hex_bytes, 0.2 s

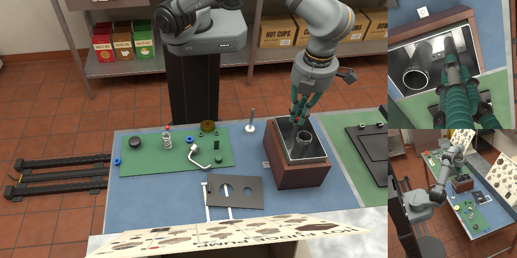R 276 619 580, 0 100 0, -51 0 86, 14. Base. Camera 1571, -3 75 66, 100 3 0

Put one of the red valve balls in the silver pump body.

80580280A800800800CBC800800800
